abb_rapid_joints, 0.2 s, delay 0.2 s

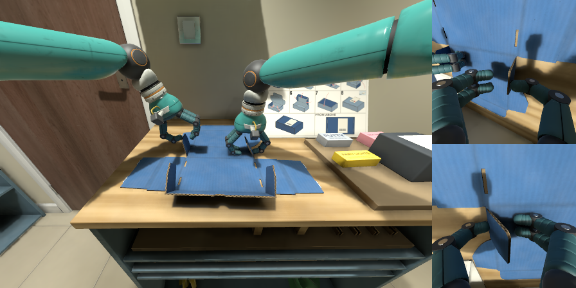R joints 79 26 -76 52 78 -71 -47, 590 -97 3, 9 1 -100, 0 100 1, 37, tips 0 -31 131, 12 22 130, -12 24 130. L joints 72 36 -60 61 90 -66 -61, 591 89 54, 9 -42 -90, 6 91 -42, 25, tips 0 18 122, 12 -24 131, -12 -24 131. Torso joints 480. Base. Head 0 31. Camera 196 0 278, 85 0 -52, 0 -100 0
T_ROB_R: MoveAbsJ [79.3,25.5,-75.7,51.6,77.8,-71.0,-47.2], vmax, fine, tool0;
T_ROB_R: g_MoveTo 37.0;
T_ROB_R: Set_thumb [0.0,-30.8,131.2];
T_ROB_R: Set_index [11.5,22.4,129.8];
T_ROB_R: Set_middle [-11.5,24.3,130.4];
T_ROB_L: MoveAbsJ [71.8,36.1,-60.0,60.9,90.2,-65.9,-60.7], vmax, fine, tool0;
T_ROB_L: g_MoveTo 24.8;
T_ROB_L: Set_thumb [0.0,18.0,122.2];
T_ROB_L: Set_index [11.5,-23.8,130.7];
T_ROB_L: Set_middle [-11.5,-23.9,130.7];
Set_torso [480.2];
Set_base [0.0,0.0,0.0];
Set_head [-0.1,31.5];

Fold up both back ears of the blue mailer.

T_ROB_R: MoveAbsJ [80.0,26.0,-74.4,51.5,80.0,-73.1,-48.4], vmax, fine, tool0;
T_ROB_R: g_MoveTo 31.0;
T_ROB_R: Set_thumb [0.0,-19.6,126.8];
T_ROB_R: Set_index [11.5,32.3,135.0];
T_ROB_R: Set_middle [-11.5,24.4,130.3];
T_ROB_L: MoveAbsJ [70.1,29.5,-59.6,54.6,89.9,-62.2,-63.3], vmax, fine, tool0;
T_ROB_L: g_MoveTo 27.9;
T_ROB_L: Set_thumb [0.0,22.1,129.9];
T_ROB_L: Set_index [11.5,-23.1,131.0];
T_ROB_L: Set_middle [-11.5,-23.8,130.1];
Set_torso [478.7];
Set_base [0.0,-0.1,0.0];
Set_head [0.0,31.4];
